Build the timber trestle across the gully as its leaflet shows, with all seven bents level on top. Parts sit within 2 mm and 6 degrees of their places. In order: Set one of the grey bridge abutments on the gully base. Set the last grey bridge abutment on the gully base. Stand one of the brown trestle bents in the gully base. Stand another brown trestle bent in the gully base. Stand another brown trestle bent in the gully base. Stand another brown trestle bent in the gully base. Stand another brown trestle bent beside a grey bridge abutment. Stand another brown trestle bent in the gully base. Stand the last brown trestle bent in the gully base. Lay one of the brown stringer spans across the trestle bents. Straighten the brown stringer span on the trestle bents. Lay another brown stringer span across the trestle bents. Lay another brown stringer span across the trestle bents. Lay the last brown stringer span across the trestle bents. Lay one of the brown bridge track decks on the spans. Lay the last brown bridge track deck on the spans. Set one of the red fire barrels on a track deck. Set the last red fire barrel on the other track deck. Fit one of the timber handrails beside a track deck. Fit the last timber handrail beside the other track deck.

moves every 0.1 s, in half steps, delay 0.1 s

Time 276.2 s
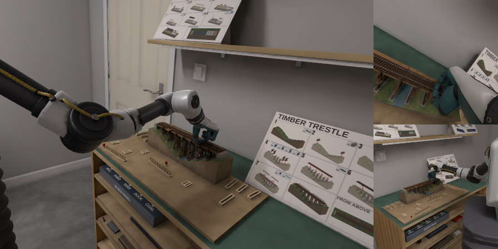C519 R524586447503599511580491559000t518540606i519552607m507545563r490542556l478541551e446548370

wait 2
Rt500502499i500497499
R498498500t500500501i500499500
R498496500t500498500i500502500
R498494498t500495501i499505500
R498484498t500492502i499508500m500500502r500499502l500499501
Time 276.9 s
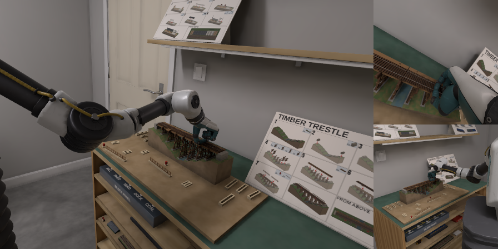C519 R524586447503599511580491559000t518539606i519552608m507545563r490542556l478541551e446548370

R496472499t500491502m500500506r500497503l501497503
R496462501t500497500m499498507r500499506l500498505
R496462499t500501499i500502500m499499507r500499504
R498472498i500501500m500500502r500500503l500500502
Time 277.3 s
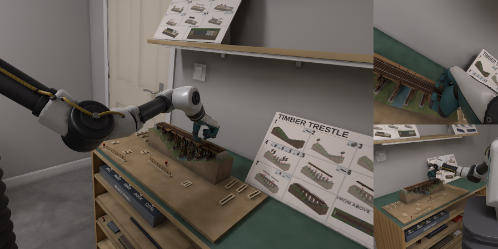C519 R524582447503599511580491559006t518531607i518560608m507544569r490540560l479539554e447546369

Rm500500502r500500502l501500502
Rm500500502r500500502
Rr500500502l500500502
Rm500501502r500500502l500500502
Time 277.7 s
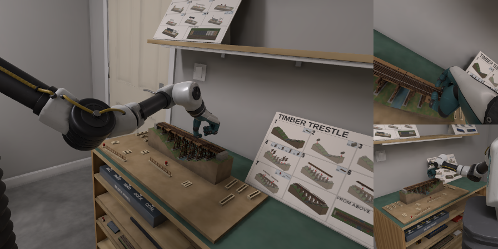C519 R524579447503599511580491559005t518533606i518561608m506543573r490540564l479539557e447545369

Rt500499501i499501502
Rt501493508i498510511m500500501
Rt501479517i497526517
Rt500465516i497535513r500500501
Rt498466507i500529503
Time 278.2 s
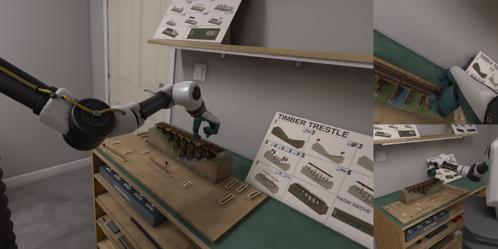C519 R524579447503599511580491559020t518524616i515575621m506543574r490540565l479539559e447545369

Rt497478500i501516498
Rt498489498i501506498
hold
hold
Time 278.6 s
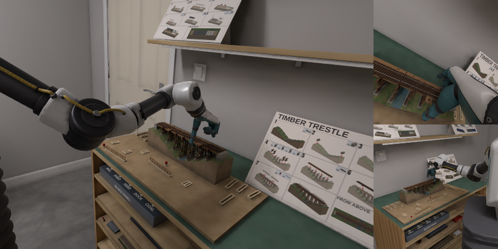C519 R524579447503599511580491559069t516489623i515603625m506543574r490540566l479539559e447545369

R490486502500496500500t500512501i500488501
R481478505500494500500t500516502
R463474510498488500500t500514501i500489500
R445482513498482500500t500511500i500491500
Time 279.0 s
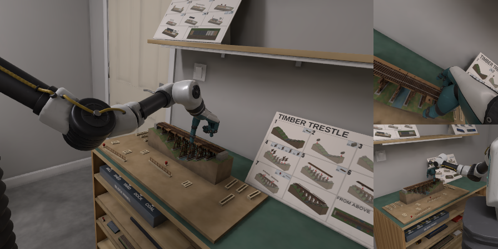C519 R523577447503599511579491561055t516498625i515592626m506543574r490540566l479539559e448545368

R430488517498474500500t500510500i500490500
R420492521498470500500t500511500i500490500
R413496524498468500500t500510500i500490500
R409502527498468500500t500509500i500488500
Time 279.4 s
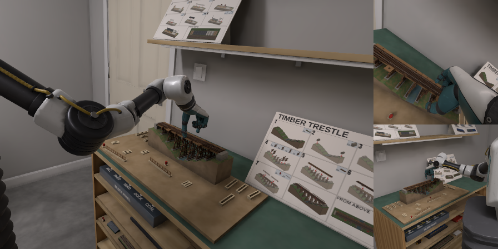C519 R511575450501600510569492572035t516512625i515581626m506543574r490540566l479539559e448546363

R407506527496466501500t500509500i500489500
R407506527496466501500t500509500
R407508527498466500500t500502499i500494499
R407510527498468500500t500507498i501491498m500500497r500500498l500501498
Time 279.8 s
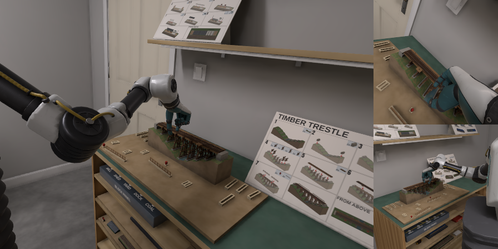C519 R494577455500600508551494586017t516523625i515568626m506543574r490540566l479539559e446549361

R407512527496468501500t500502499i500498499m500501500r499500500l501500500
R407512527496466501500t500506499i500496499m500500499r500500499l501500500
R407514527498466500500t500507499i500494499m500500497r500500497l500500498
R407516527498466500500t500507499l501500497
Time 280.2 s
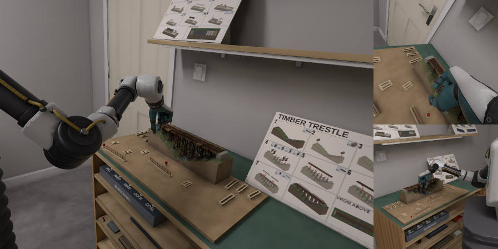C519 R476579461498600505531495595010t516528623i516562624m506544573r490540565l479539559e440555364

R407516527498466500500t499496501i499507501m500500502r500500502l500500502
R409516527498468498500m500500502r500500502l500500502
R409518527498468498500m500500502r500500502l500500502
R409520527498468498500m500500502r500500501l500500501
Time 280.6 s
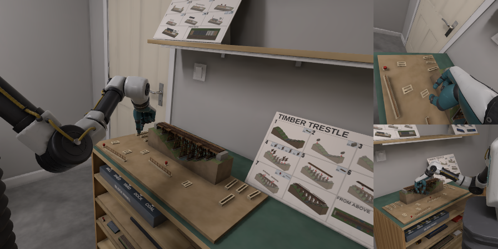C519 R458583466498600504509497600010t515529624i515564625m507543573r490540565l479539559e431563370

R409520527498466498500
R409522527498466498500
R411524525498468498500
R413528524498470498500
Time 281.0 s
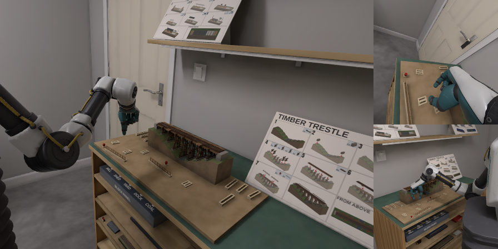C519 R441588471499600502487498599013t515527624i515567625m507543574r490540566l479539560e419570378

R415530524498470498500
R423530523498472498500
R436532516500478498500
R449532512500482500500
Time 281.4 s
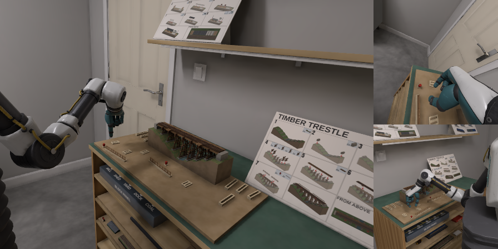C519 R425594475500600500467500594013t515527624i515567625m507543574r490540566l479539560e405574386

R469532507500490500500
R485526505500494500500
R494514499
R496504499
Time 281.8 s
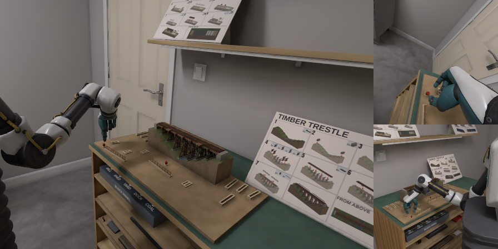C519 R418601477500600500459500591013t515527624i515567625m507543574r490540566l479539560e399575388

hold
hold
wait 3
R500496500
hold
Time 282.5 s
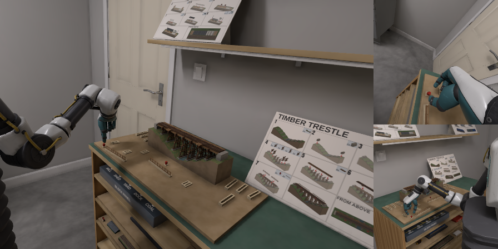C519 R418601477500600500459500591013t515527624i515567625m507543574r490540566l479539560e398575388

hold
hold
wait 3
R498510498t500502500i500498500
R497524496t501507499i501494499m500500498r500501498l500500499
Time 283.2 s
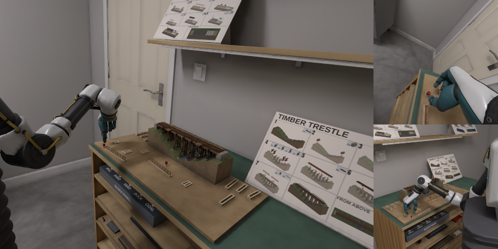C519 R418601478500600500459500591013t515527624i515567625m507543574r490540566l479539560e398575388

R497532496t500502500i500499500m499500500r500501500l501500500
R498528498t501505499i501496499m500500499r500500499l500500499
R498516498t500499500i500499500m500500501r500500501l500500501
Rt500504499i500495499m500500499r500500499l500500499
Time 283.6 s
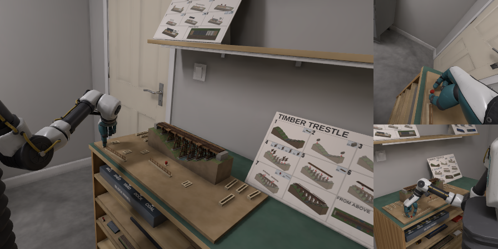C519 R418607477500600500459500591006t515532623i516562624m506543573r490540565l479539559e398576387

Rt499496501i499503501m500500501r500500501l500500501
hold
Rt500502501i500498501
Ri500496500
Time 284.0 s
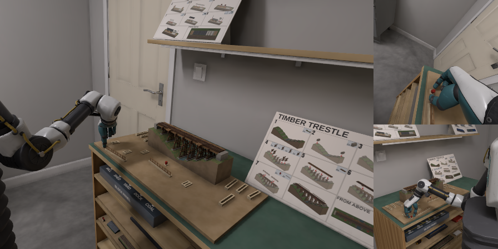C519 R418608477500600500459500591009t515530624i515564625m506543574r490540566l478539560e398576386

Rt500505500i500495500
Rt500505500i501495500
Rt500504500i501495500
Rt500501499i500498499
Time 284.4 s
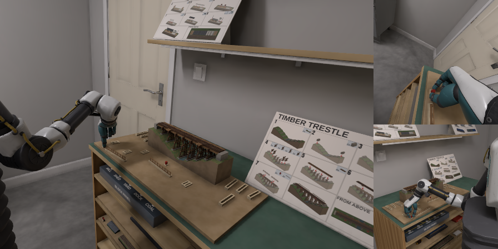C519 R418608477500600500459500591001t515535625i516558626m506543574r490540566l478539560e398576386

Rt501505498i501494498m500500499r500500499l501500499
Rt501509497i501491497m500500497r500500497l501500497
Rt501511496i502489496
Rm500500497r500500497l501500497
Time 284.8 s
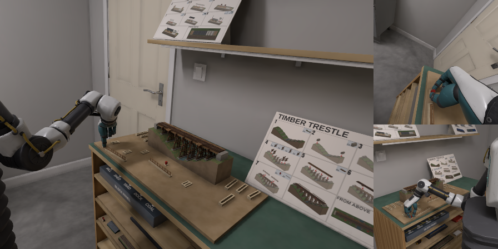C519 R418608477500600500459500591000t515536624i516557625m507543572r490540564l479539558e398576386

R498492498t501511497i502489496m500500497r500500497l501500497
R498482498m500500497r500500497
R498468500m500500497r500500497l500500498
R498456500
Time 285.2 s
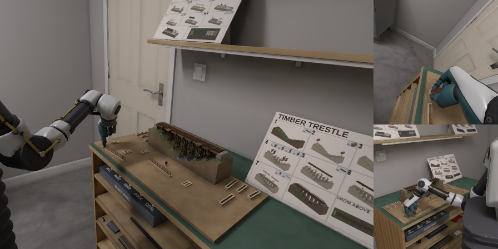C519 R418606477500600500459500591000t515536624i516557625m507544569r490540561l479539555e398576387

R498458500m500500497r500501497l500501498
hold
R498490498m500500497l500501498
Rm500500497r499501499
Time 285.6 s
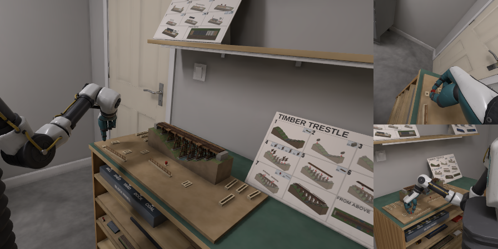C519 R418600477500600500459500591000t515536624i516557625m507544566r491541558l479540552e399575388

hold
R498494498m500501498r500501499l500501499
R506482499
R516468499
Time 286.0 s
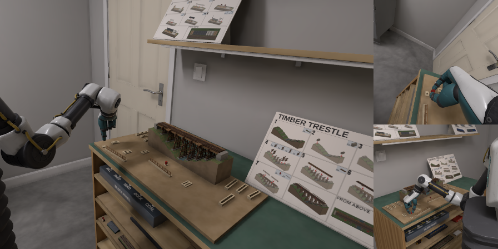C519 R418600477500600500459500591000t515536624i516557625m507545563r490542557l478541551e399575388

R540454500r499501499
R562446498500502500500
R586442496
R595444497500502500500
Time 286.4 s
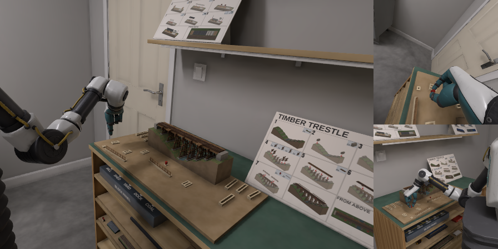C519 R428591477500600500459500591000t515536624i516557625m507545562r490543556l478542551e407572389

R603448498500502500500
R603452498
R605456497500502500500
R605458495502502500500
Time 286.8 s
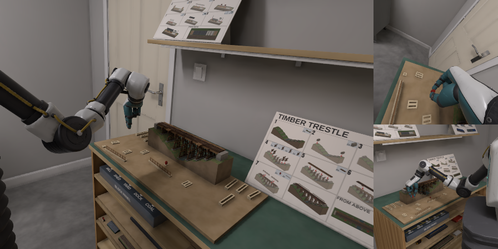C519 R448582477500600500460500592000t515536624i516557625m507545562r490543556l478542551e424562390

R607462495502504500500
R609466497
R609470497
R609476497502502498500
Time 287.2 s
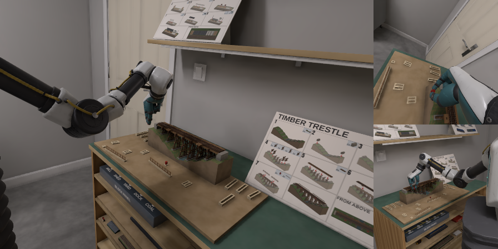C519 R470576477499600500462500592000t515536624i516557625m507545562r490543556l478542551e435551393

R597490496
R578502495500502498500
R546514497500502498500
R520520497
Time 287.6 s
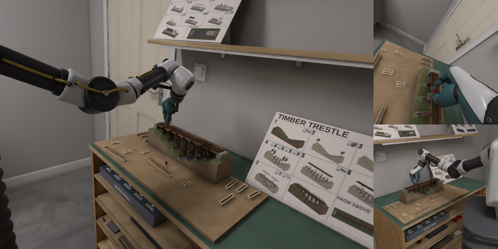C519 R488575476499600500463499593000t515536624i516557625m507545562r490543556l478542551e440536402

R502518498
hold
Rt502511496
hold
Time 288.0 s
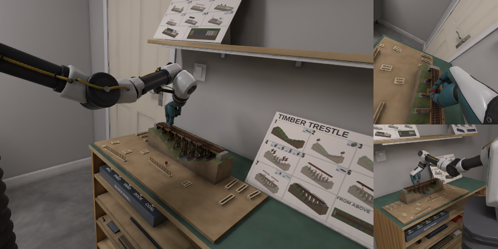C519 R490578476500600501463500593000t515536624i516557625m507545562r490543556l478542551e440533404

hold
hold
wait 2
R493494497
hold
